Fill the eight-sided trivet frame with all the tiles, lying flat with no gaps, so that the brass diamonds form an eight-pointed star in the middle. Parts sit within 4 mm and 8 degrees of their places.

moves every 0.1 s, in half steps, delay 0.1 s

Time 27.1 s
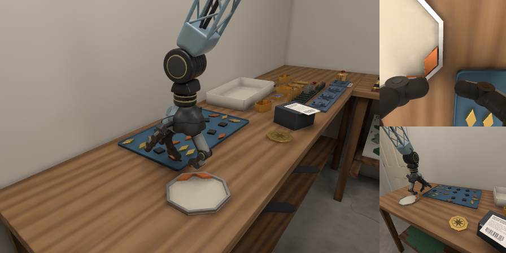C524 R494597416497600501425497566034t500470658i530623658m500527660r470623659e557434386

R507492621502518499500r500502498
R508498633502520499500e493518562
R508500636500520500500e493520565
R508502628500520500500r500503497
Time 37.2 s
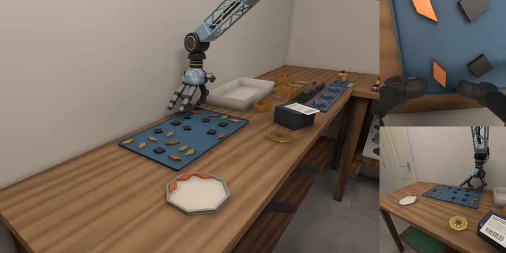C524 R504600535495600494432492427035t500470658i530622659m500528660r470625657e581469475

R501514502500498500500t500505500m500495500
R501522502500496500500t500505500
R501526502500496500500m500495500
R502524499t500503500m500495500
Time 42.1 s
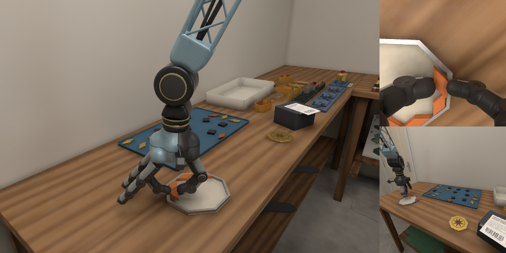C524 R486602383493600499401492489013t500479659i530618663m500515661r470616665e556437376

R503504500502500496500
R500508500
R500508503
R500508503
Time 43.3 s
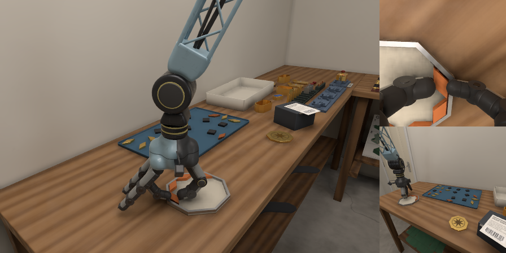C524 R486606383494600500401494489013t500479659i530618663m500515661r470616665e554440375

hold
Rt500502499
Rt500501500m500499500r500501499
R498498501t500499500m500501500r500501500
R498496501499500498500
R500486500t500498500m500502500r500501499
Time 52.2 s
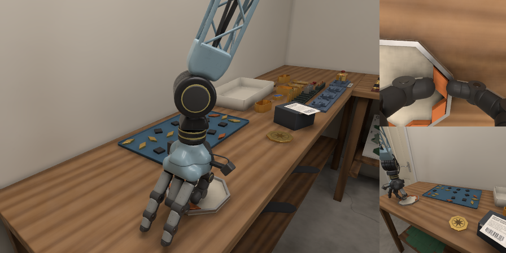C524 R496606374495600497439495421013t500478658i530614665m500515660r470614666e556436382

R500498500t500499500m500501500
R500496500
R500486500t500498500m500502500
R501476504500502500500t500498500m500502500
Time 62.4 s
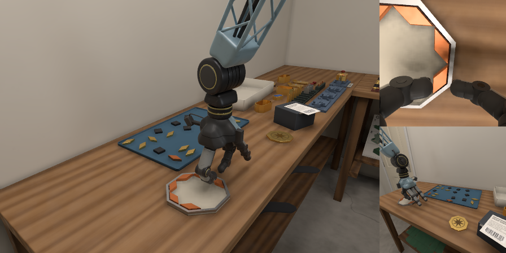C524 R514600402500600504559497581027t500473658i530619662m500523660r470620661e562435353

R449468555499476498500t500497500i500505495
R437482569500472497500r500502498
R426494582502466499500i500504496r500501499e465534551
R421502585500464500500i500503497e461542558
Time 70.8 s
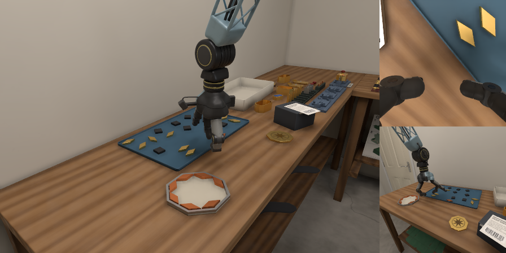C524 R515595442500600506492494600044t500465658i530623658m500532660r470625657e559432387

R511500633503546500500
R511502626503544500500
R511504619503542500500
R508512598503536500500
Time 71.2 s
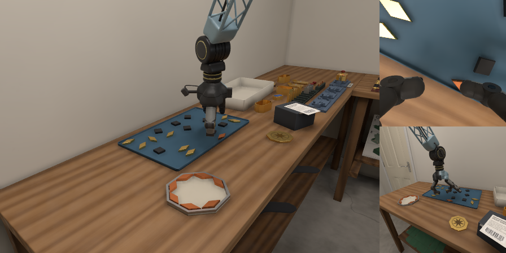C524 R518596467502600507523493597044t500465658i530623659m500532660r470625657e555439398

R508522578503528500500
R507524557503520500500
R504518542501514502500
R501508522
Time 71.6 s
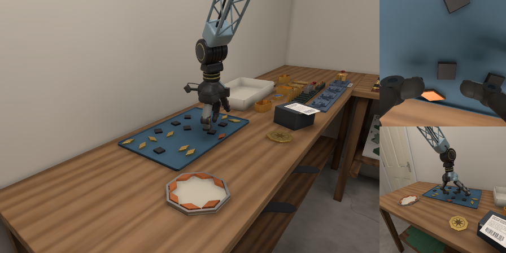C524 R519600480503600507538492592044t500465658i530623659m500532660r470625657e552445403

R500502507500502500500
hold
hold
hold
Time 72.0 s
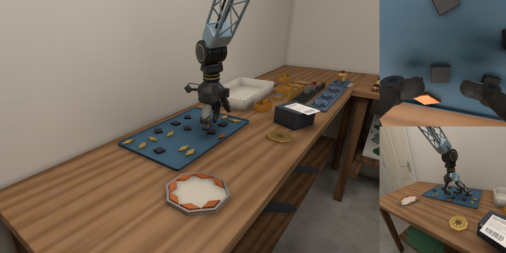C524 R519600481503600507540492591044t500465658i530623659m500532660r470625657e552446405

R500512500500498500500t500505500m500496500
R499524498500496500500t500507500m500495500
R500532500500496500500m500495500
R500526500500496500500t500505500m500495500
R500520500m500495500
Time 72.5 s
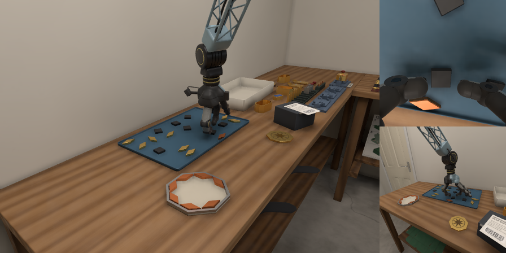C524 R519605481503600507538492592034t500471658i530623659m500528660r470625657e551449407

R500512500t500503500m500495500
R500506500m500495500
Rt500503500m500495500
Rt500504500m500495500
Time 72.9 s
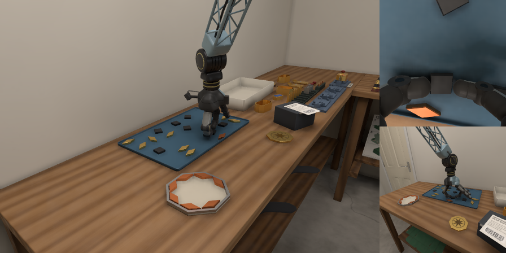C524 R519607481503600507537492593025t500474658i530623659m500522660r470625657e550450408

Rm500495500
Rt500500499m500499499
Rt500500498i500499500m500497498r500498502
Ri500498502r500496503
Rt500502499i500497502m500496499r500495504
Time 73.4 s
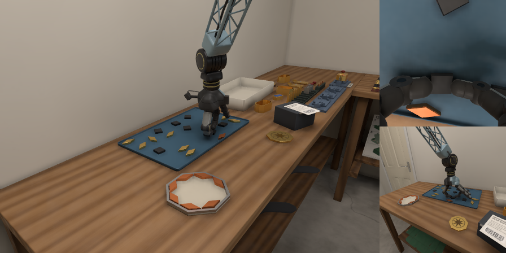C524 R519607481503600507537492593022t500475658i530622659m500520660r470625657e550450408

Ri500499501r500496503
R500492500r500494505
R500482500r500494505
R496468488500498500500
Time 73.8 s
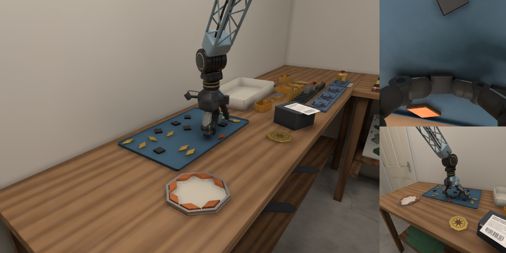C524 R519606481503600507537492593022t500474658i530618663m500519661r470618663e551449408

R489458466500494500500e508472460
R481456444500490500500r500499500
R476458431500488500500
R472470419500486500500
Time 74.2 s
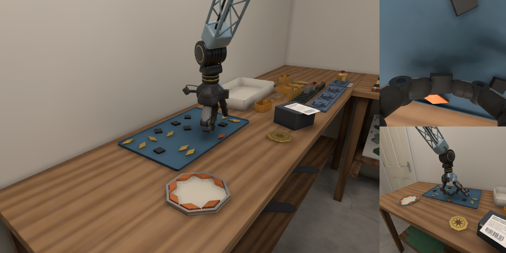C524 R517599475502600507534493594022t500474658i530619662m500519661r470614666e552444401

R468484402500484500500i500499500m500496498r500499500
R462496384500482500500
R459500376500480500500
R459500376499478498500i500496503
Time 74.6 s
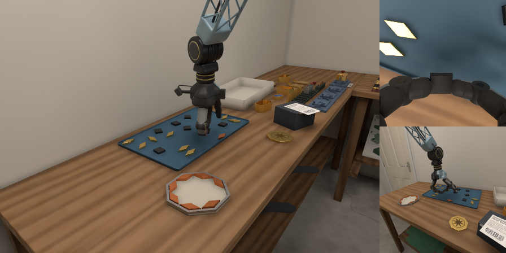C524 R509595453501600508521492597022t500474658i530617663m500519661r470612666e554439384

R459500376499478498500
R459500376500478500500e507502418
R457500375500480500500
R459502381500480500500
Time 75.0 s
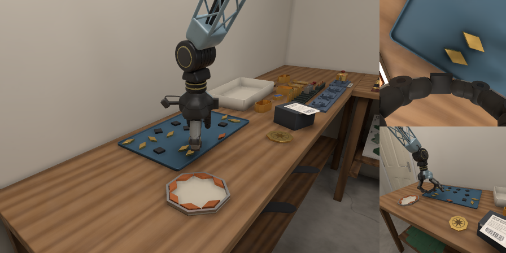C524 R502595431501600508508492599022t500474658i530614666m500519661r470612666e555438373

R463506393500482500500
R470514408498484501500
R476526423498486501500
R480530440498490501500
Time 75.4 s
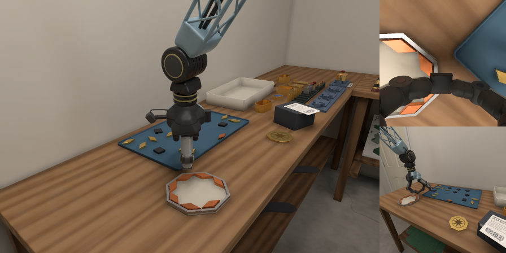C524 R494597407499600508494492600022t500474658i530613666m500519661r470612666e556441358

R486528458500492500500
R491518472
hold
hold
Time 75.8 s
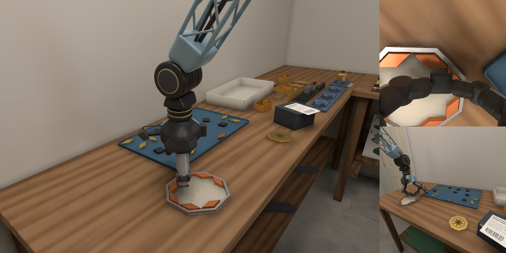C524 R491602399499600508489492599022t500474658i530613666m500519661r470612666e555444354

hold
R500500500
hold
R503504500
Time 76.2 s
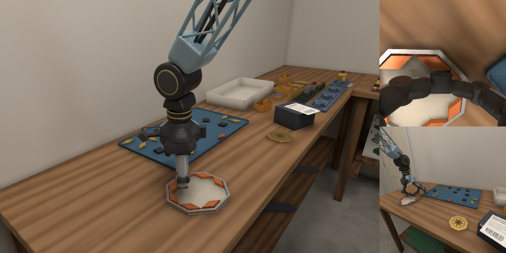C524 R491602399499600508489492599022t500474658i530613666m500519661r470612666e555444355

R504508499502498499500
R504510499
R502510499
R501510502
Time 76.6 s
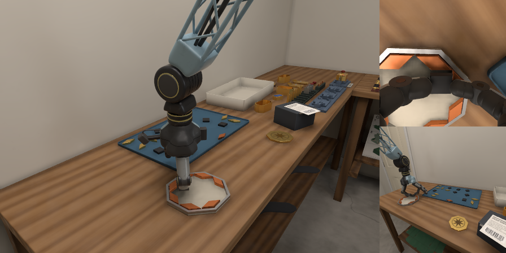C524 R492604399500600509488491599022t500474658i530613666m500519661r470612666e555445354

R500510503
R500508500
R500506500
R498502501
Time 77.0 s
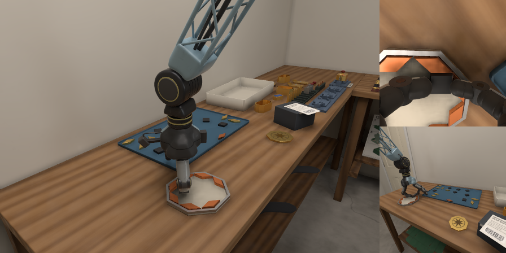C524 R492606399500600509489491599022t500474658i530613666m500519661r470612666e554447354

R498500504501502502500
hold
hold
hold
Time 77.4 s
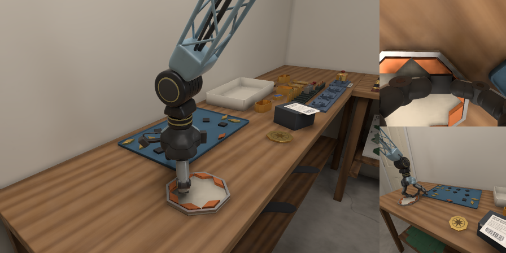C524 R492606399499600509489491599022t500474658i530613666m500519660r470612666e554447354

R498500501498500501500t500501500m500498499
Rt500501500m500499500
R500498500t500499500m500501500
R500496500
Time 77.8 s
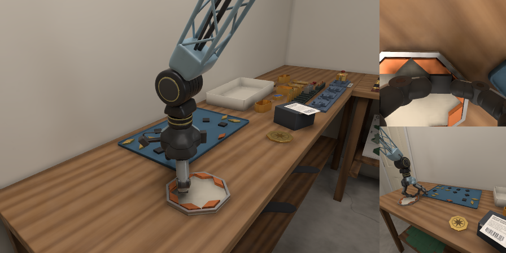C524 R491606399499600508490491599022t500474659i530613666m500519660r470612666e554446355

R500486500t500498500m500502500
R501476504500498500500t500496500i500505496m500506500r500506496
R509466523500494500500t500493500i500508494m500509500r500508495
R520462547500488500500t500491500i500509493m500511500r500510493
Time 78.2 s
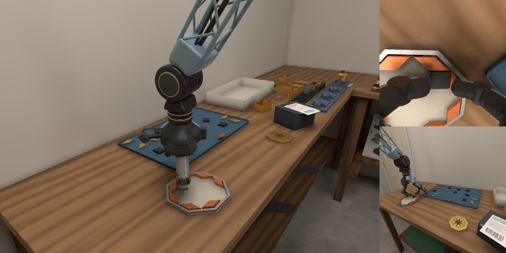C524 R492602401498600509488491599030t500471659i530617664m500524660r470617663e556443356

R529462570500484500500t500494500i500507494r500507495
R534468584500480500500t500497500i500504496r500504496
R541482599499476498500i500503497e508468581
R547492614499474498500
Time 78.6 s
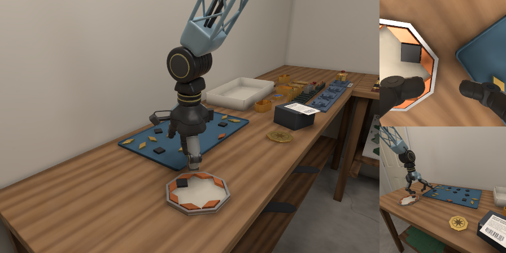C524 R498595417497600508474491596043t500465658i530623658m500532660r470623658e558435369

R553500625499472498500
R551498626500470500500r500501499
R552500628500470500500
R551500626500470500500
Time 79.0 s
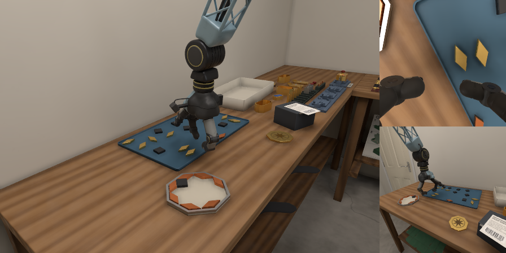C524 R509595442495600507455492589044t500465658i530624657m500532660r470624657e560431393

R551500626499470498500
R551500626500470500500
R551500626500470500500
R553500625500470500500
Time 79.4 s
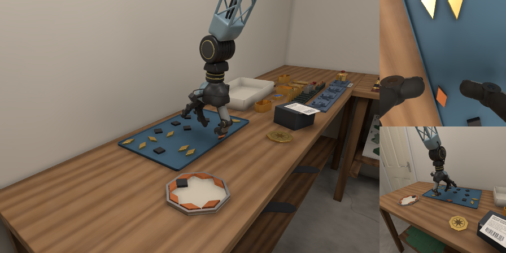C524 R519595467494600506437492577044t500465658i530624657m500532661r470624657e566429417

R550500622502472499500
R546506613502474499500
R539514593500478500500
R531522576500482500500e519522566
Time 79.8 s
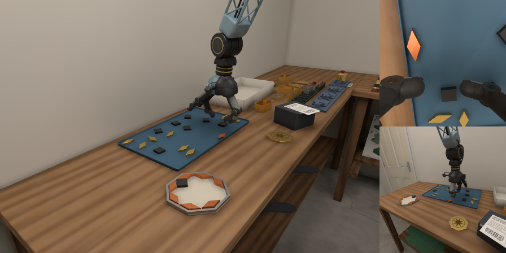C524 R528597490494600505423492564044t500465658i530624657m500532661r470624657e573432436

R523522555500488500500
R514518539500492500500
R508510521500496500500
hold
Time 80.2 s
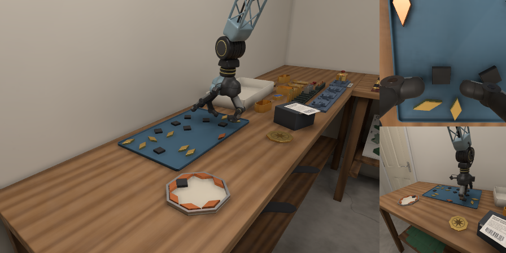C524 R532600499494600504419492558044t500465658i530624657m500532661r470624657e575435444

hold
hold
hold
R499512498t500505500m500496500
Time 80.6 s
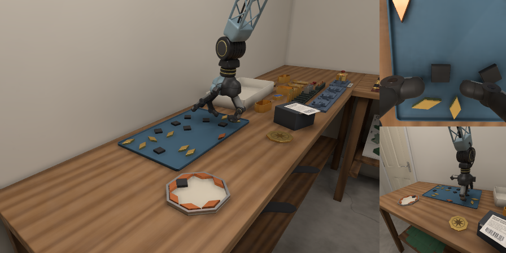C524 R532600499494600504419492558044t500465658i530624657m500532661r470624657e575435444

R498524497500498500500t500507500m500494500
R499530498
R500526500t500505500m500495500
R500518500m500495500
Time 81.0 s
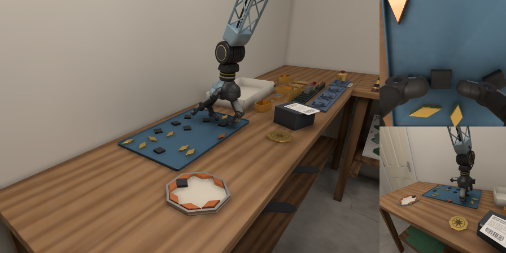C524 R531605499494600504418492557033t500471658i530624657m500527660r470624657e574438446

R500512500t500503500m500495500
R500506500t500503499m500495499
Rt500504499m500495500
Rt500504499m500495500
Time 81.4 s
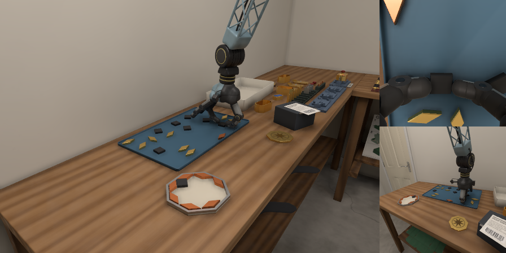C524 R531607499494600504419492557023t500474658i530624657m500520660r470624657e573440447

Rt500504500m500495500
Rt500500499i500499501m500498499r500499501
Ri500496504m500497498r500497503
Ri500495505r500496504
Ri500493506m500498498r500495504
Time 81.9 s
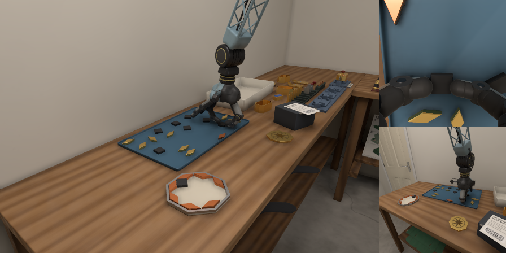C524 R531607499494600504419492557022t500474658i530623659m500519660r470623658e573440447

Rt500501499i500495504r500493505
R500494500i500498501r500493506
R500482500t500503499i500498501m500497499
R496468488i500497502r500497503
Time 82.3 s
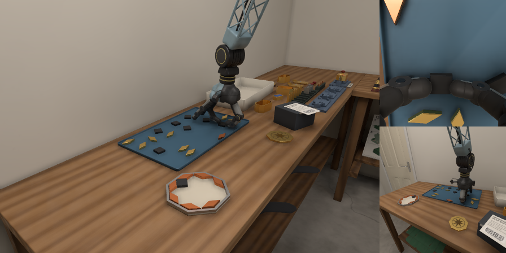C524 R531606499494600504419492557022t500474658i530617663m500519660r470616664e574439446

R491456467i500496503r500499501
R482454446500502500500r500501499
R477458432
R471470417
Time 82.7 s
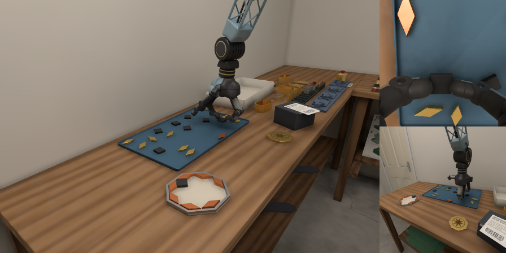C524 R529598491493600504419492558022t500475658i530613666m500520660r470615665e574431438

R465484399r500499500
R462496384500502500500
R461500377t500502500r500498501
R459500376500502500500
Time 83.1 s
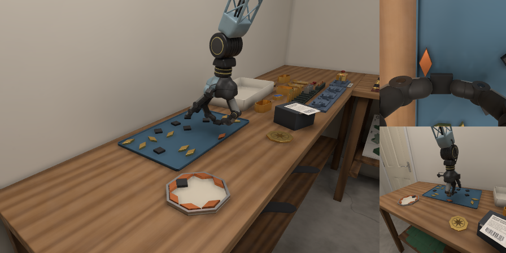C524 R522595471493600505420492559022t500475658i530613666m500520660r470614665e570428422

R457500375499502498500
R457500375499502498500
R459500374e476500396
R459500374500502500500e479502394
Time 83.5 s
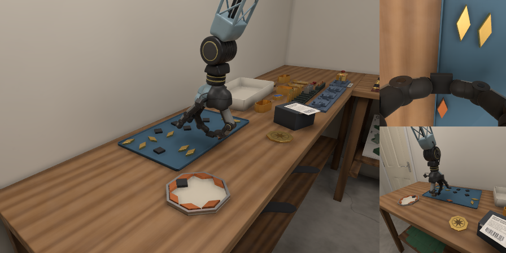C524 R514595449494600505420492560022t500475658i530613666m500519660r470613666e566427409

R459500374e482504399
R459502381500502500500e488506409
R464504390500502500500e490510416
R468514407e487518432
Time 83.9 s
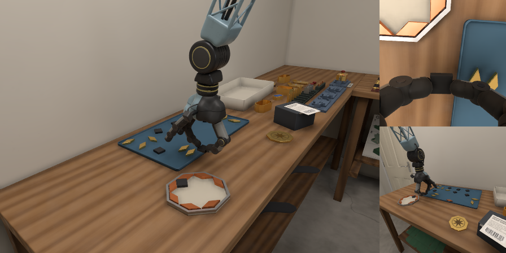C524 R506595424494600505421492561022t500475658i530613666m500519660r470613666e562428388

R474526425
R481532444
R486528458
R491518474
